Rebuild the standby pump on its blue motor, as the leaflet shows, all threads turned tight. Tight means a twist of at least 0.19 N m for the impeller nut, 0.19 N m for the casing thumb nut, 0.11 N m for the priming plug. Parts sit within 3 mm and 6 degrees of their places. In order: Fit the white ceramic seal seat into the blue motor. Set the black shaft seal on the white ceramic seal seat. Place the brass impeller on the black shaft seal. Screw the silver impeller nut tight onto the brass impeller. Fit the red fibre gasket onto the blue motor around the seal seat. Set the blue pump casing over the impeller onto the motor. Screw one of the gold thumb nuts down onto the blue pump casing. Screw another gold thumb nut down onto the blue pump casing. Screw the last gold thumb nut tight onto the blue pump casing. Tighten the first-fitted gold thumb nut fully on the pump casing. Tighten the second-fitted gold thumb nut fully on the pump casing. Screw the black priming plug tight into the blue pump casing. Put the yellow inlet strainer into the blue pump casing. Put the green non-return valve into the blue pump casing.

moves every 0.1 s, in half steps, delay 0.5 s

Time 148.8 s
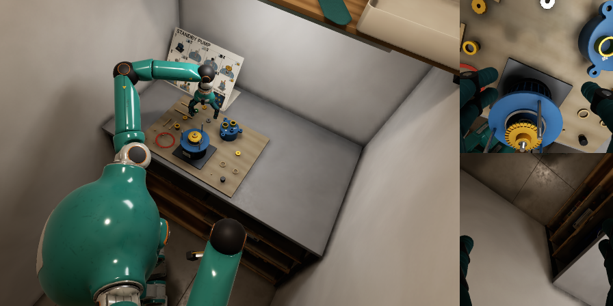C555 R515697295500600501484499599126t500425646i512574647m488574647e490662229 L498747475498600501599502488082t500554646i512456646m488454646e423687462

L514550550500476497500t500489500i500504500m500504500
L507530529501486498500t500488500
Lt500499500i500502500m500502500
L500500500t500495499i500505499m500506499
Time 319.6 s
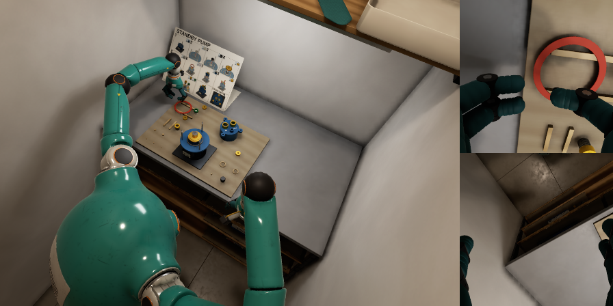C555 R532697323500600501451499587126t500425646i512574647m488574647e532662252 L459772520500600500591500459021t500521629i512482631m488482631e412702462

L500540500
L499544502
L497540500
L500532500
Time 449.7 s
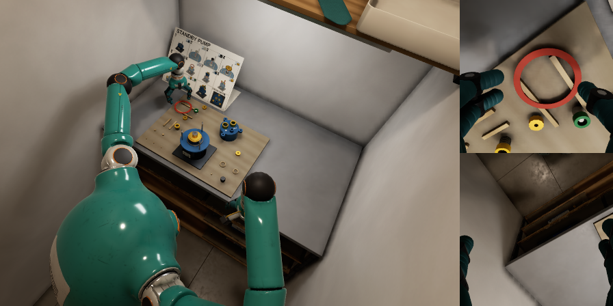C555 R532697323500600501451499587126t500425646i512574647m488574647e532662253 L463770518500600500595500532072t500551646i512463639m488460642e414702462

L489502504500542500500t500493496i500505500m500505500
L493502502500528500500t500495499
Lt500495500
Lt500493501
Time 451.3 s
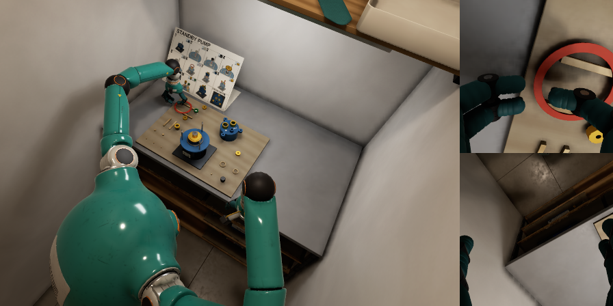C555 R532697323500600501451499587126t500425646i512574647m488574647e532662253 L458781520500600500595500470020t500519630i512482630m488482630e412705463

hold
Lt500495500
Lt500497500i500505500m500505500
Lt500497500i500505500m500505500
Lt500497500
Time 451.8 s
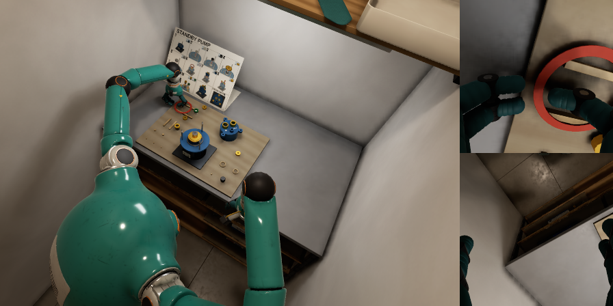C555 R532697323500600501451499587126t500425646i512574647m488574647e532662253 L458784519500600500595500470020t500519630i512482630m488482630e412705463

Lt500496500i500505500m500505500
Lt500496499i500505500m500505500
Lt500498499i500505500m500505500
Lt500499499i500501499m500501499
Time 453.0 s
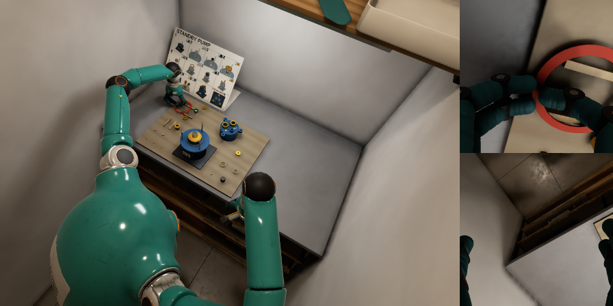C555 R532697323500600501451499587126t500425646i512574647m488574647e532662253 L458783519500600500595500470001t500511629i512492631m488492631e412705463

L500496500
hold
hold
L502498501500500497500
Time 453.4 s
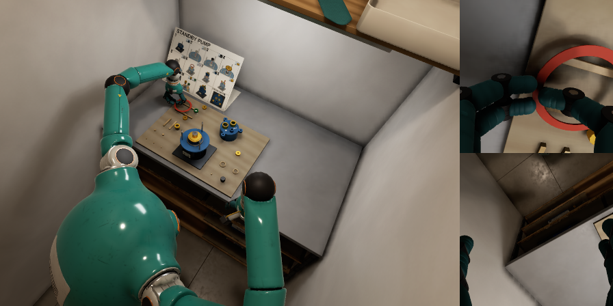C555 R532697323500600501451499587126t500425646i512574647m488574647e532662253 L458778520500600500595500470001t500510629i512492631m488493631e411703462

L503496503501500496500
hold
hold
hold
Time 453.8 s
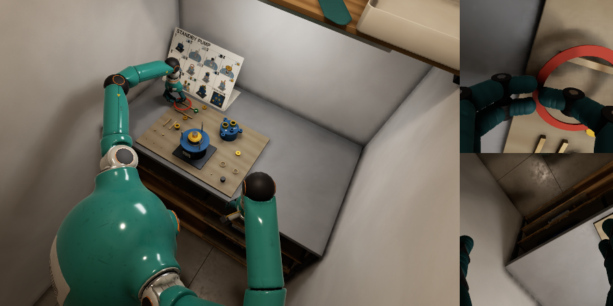C555 R532697323500600501451499587126t500425646i512574647m488574647e532662253 L458777519500600500595500470001t500510629i512492631m488493631e411703462

L500508503
L500518503
L500522503
L502520501
L500516500
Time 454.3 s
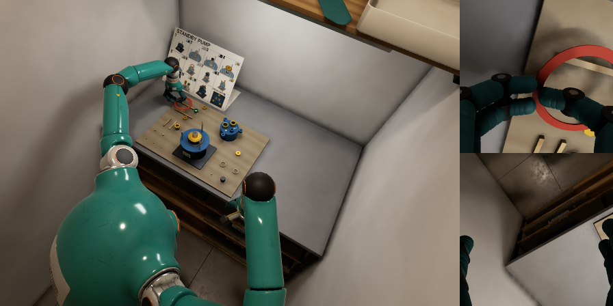C555 R532697323500600501451499587126t500425646i512574647m488574647e532662253 L458777520502600501595498470001t500510629i512492631m488493631e411703462

L500514500
L500508500t500497499
hold
hold
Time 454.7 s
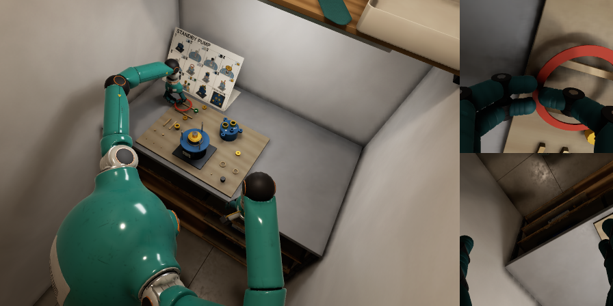C555 R532697323500600501451499587126t500425646i512574647m488574647e532662253 L458780520502600501595498470001t500510629i512492631m488493631e412704463

Li500503498
Lt500499499i500502499m500501499
Lt500501500i500499500m500499500
Lt500502500i500498500m500498500
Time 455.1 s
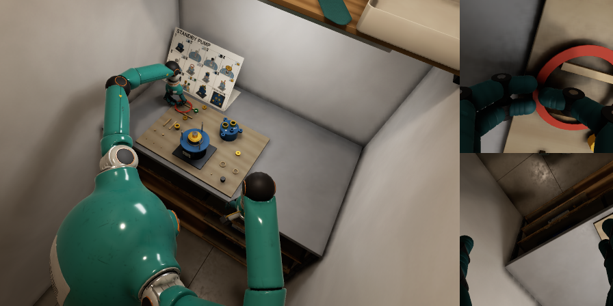C555 R532697323500600501451499587126t500425646i512574647m488574647e532662253 L458782520502600501595498470001t500510630i512493631m488493631e412705463

Lt500503500i500496500m500497500
Lt500504500i500495500m500496500
Lt500509500i500490500m500490500
Lt500507500
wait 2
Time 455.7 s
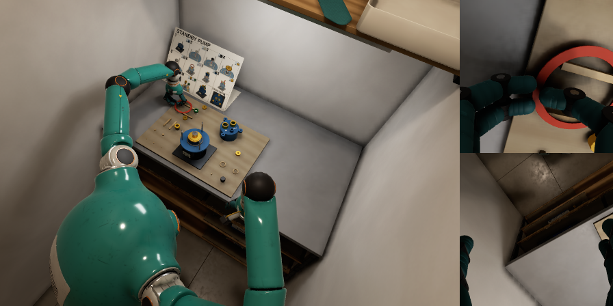C555 R532697323500600501451499587126t500425646i512574647m488574647e532662253 L458782520502600501595498470004t500512630i512491631m488491631e412705463

hold
hold
hold
L500494500
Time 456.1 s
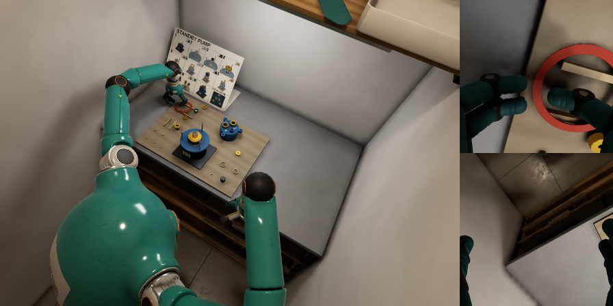C555 R532697323500600501451499587126t500425646i512574647m488574647e532662253 L458782520502600501595498470020t500520630i512482631m488482631e412705463

L500486500
L500476500
L500470500
L500476500
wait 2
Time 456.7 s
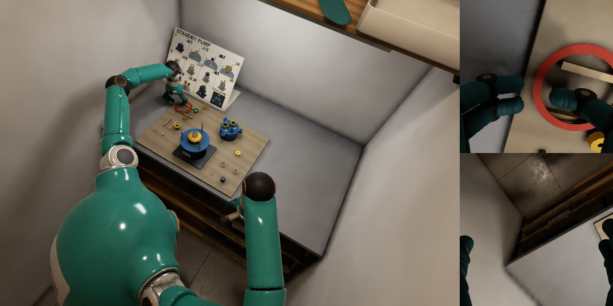C555 R532697323500600501451499587126t500425646i512574647m488574647e532662253 L458781520502600501595498470022t500520630i512481631m488481631e412705463

hold
Lt500502503i500497503m500497503
Lt500515512i500485512m500485512
Lt500532517i500465517m500465517
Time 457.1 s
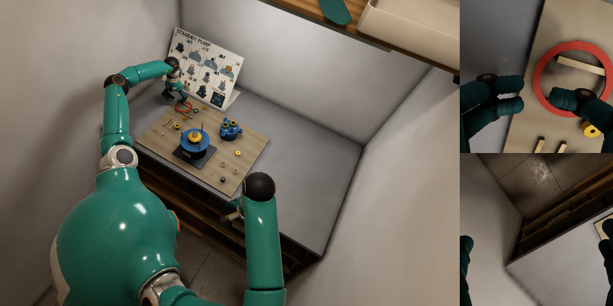C555 R532697323500600501451499587126t500425646i512574647m488574647e532662253 L458776520502600501595498470022t500520630i512481631m488481631e411703462

Lt500546513i500455513m500455513
Lt500540504i500461504m500460504
Lt500522499m500477499
Lt500510498i500489498m500490498
Lt500504499i500496499
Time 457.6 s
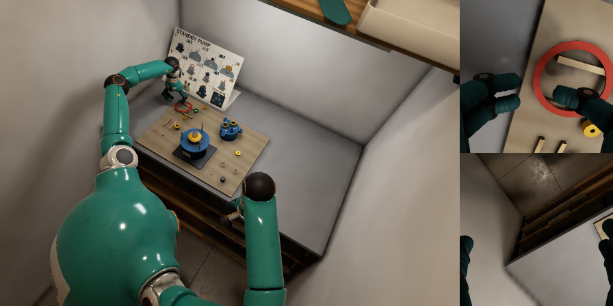C555 R532697323500600501451499587126t500425646i512574647m488574647e532662253 L458776520502600501595498470051t500534641i512466643m488466643e411703462

Lt500501499i500500499m500500499
L510494498500470500500t500488500i500510500m500509500e506492499
L522484495497426500500i500512500m500512500e514492501
L530476491496396502500t500489500i500511500m500511500
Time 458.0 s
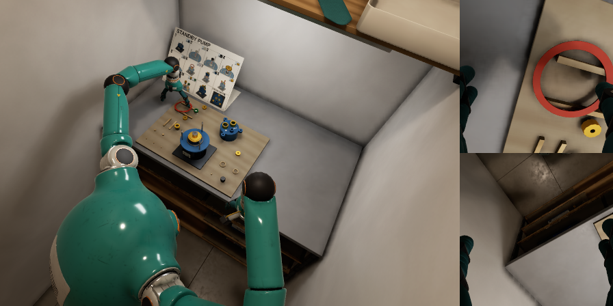C555 R532697323500600501451499587126t500425646i512574647m488574647e532662253 L458777520502600501595498470126t500573646i512428647m488428647e411703462

L530476491495388503500t500500501i500501500m500501500
L532476492497386503500t500503500i500502500m500502500
L535476492497386503500t500501499
L523482493497416503500t500498499
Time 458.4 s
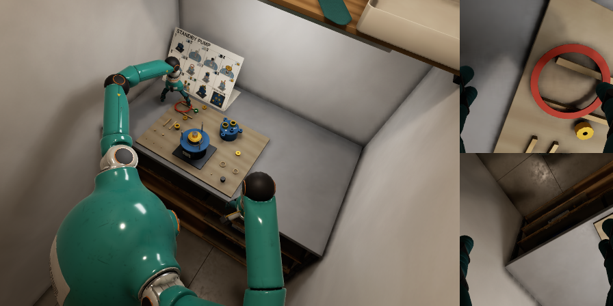C555 R532697323500600501451499587126t500425646i512574647m488574647e531662252 L461775520502600501600498495113t500565646i512435647m488435647e412702462

L511492496499462502500i500500499m500499500
L503498500500490500500t500496500i500503500m500503500
Lt500499500i500499500m500499500
Lt500497500i500502500m500502500
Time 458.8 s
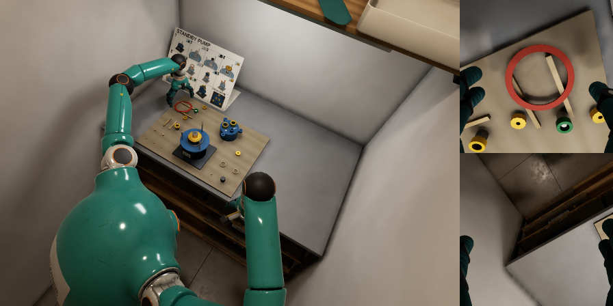C555 R532697323500600501451499587126t500425646i512574647m488574647e532662253 L467770518500600500578500563109t500565647i512438647m488438647e416702463

Lt500500501i500501500
Lt500504501i500497501m500497501
Lt500507501i500491501m500490500
Lt500512500i500490501m500487500
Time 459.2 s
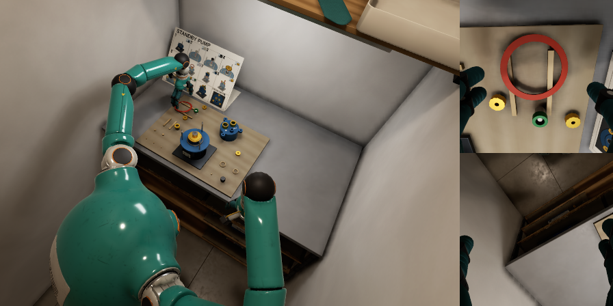C555 R532697323500600501451499587126t500425646i512574647m488574647e532662252 L469769517500600499557501582102t500560646i512441647m488440647e418702463

Lt500508500m500493500
Lt500505499i500493499m500494499
Lt500504499
Lt500503499
Lt500501499i500500499m500501500
L497502500500510500500t500490500i500509500m500510500
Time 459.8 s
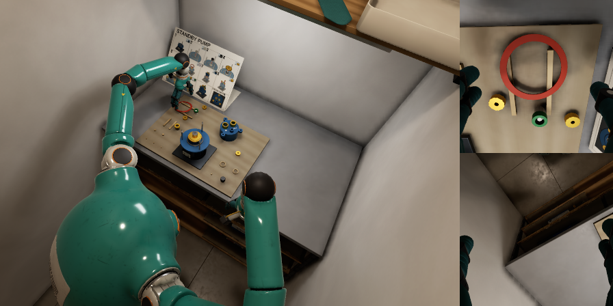C555 R532697323500600501451499587126t500425646i512574647m488574647e532662252 L469769517500600499557501582122t500570647i512432648m488429647e418702463

L492502501500522500500t500488500i500512500m500512500
L489504501500530500500t500489500i500512500m500511500
L489504501501534498500t500492500i500511500m500511500
L489504501501536498500t500494500i500511500m500511500
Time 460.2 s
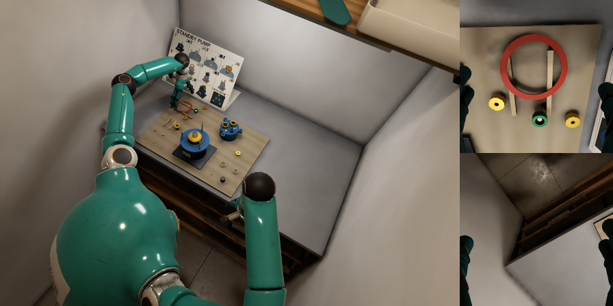C555 R532697323500600501451499587126t500425646i512574647m488574647e532662252 L469769517500600499557501582126t500575646i512427647m488426646e418702463

L489504501500534500500t500495500i500511500m500511500
L489504501500534500500t500494500i500511500m500511500
L489504501500534500500t500493499i500511495m500511495
L489504501500534500500t500492499i500512491m500512491
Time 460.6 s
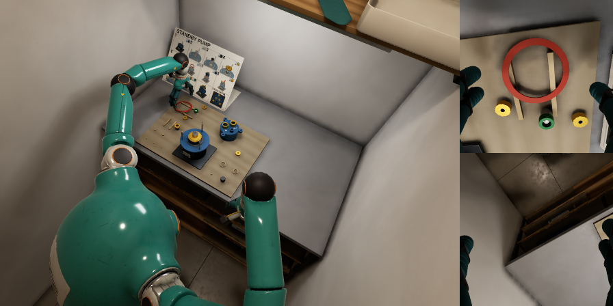C555 R532697323500600501451499587126t500425646i512574647m488574647e532662252 L467769518500600499570501571105t500562646i512440647m488439647e416702463

L490504502500534500500t500492499i500513484m500513485
L489504504501534498500t500491497i500512488m500512488
L487502503501532498500t500491493i500511492m500511492
L489502501500532500500t500491490i500510498m500510497
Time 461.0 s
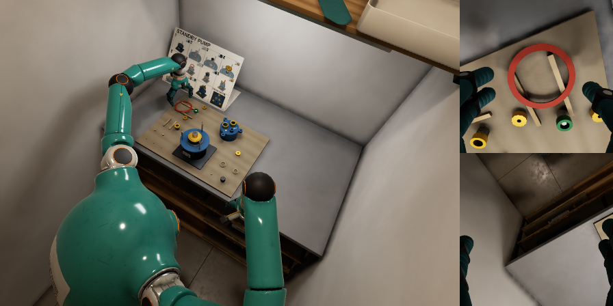C555 R532697323500600501451499587126t500425646i512574647m488574647e532662252 L465770518500600499586500550085t500555646i512453647m488452647e415702463

L489504501500534500500t500488487i500511500m500511500
L489506501500534500500t500489490i500505500m500505500
L489504501500534500500t500491494i500505500m500505500
L489504501501534498500t500494499
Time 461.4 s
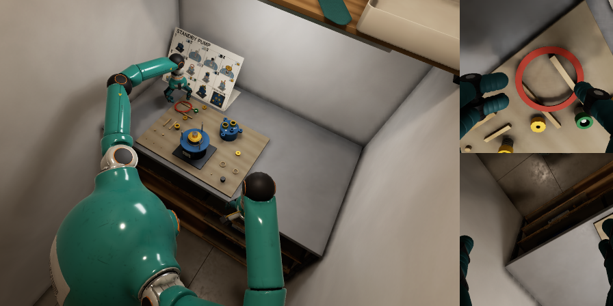C555 R532697323500600501451499587126t500425646i512574647m488574647e532662252 L462771519500600500596500527058t500544644i512469632m488469632e413702462

L489504501501534498500t500495500m500503500
L492502501500524500500t500492500
L496500502500512500500t500496499i500501499m500501499
Lt500496499i500503499m500502499
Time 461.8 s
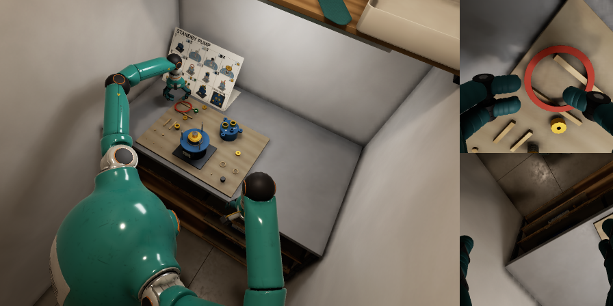C555 R532697323500600501451499587126t500425646i512574647m488574647e532662252 L460772519500600499600500502034t500530630i512479631m488479631e412702462

L500500500t500501500i500501500m500501500
Lt500499500i500502500m500502500
L500514500i500499500m500500501
L498534499t500497500i500499500m500499500e506502502
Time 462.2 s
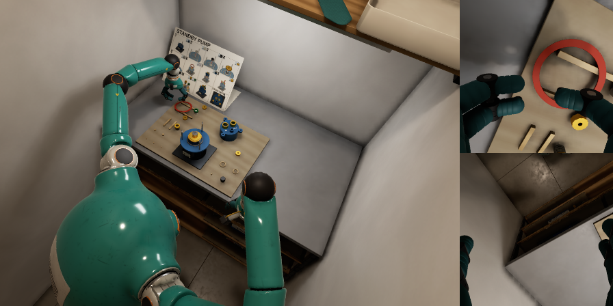C555 R532697323500600501451499587126t500425646i512574647m488574647e532662252 L458772519500600500598500482024t500523630i512482631m488482631e410702462

L500546497
L501542498m500499500
L500536500
L500528500
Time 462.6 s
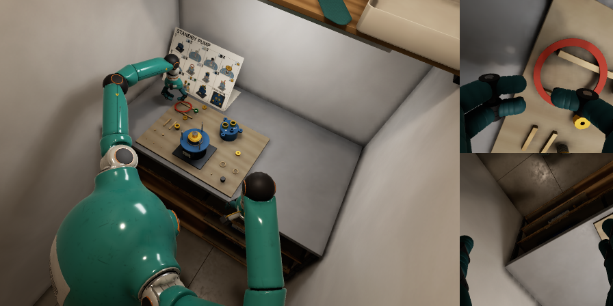C555 R532697323500600501451499587126t500425646i512574647m488574647e532662252 L458773519501600500598499481021t500521629i512483630m488483630e410702462

L500518500
hold
hold
Lt500495500i500505500m500505500
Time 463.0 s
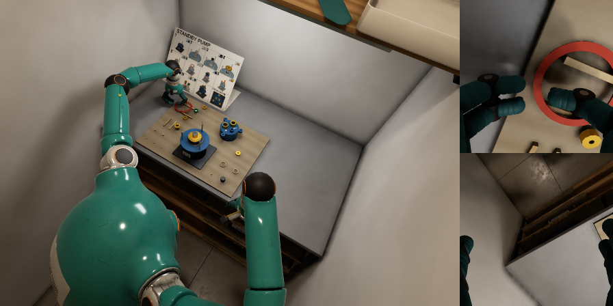C555 R532697323500600501451499587126t500425646i512574647m488574647e532662252 L458782519500600500598500481019t500519629i512482630m488482630e412704463

hold
Lm500505500
Lt500497500i500505500m500505500
Lt500497500i500505500m500505500
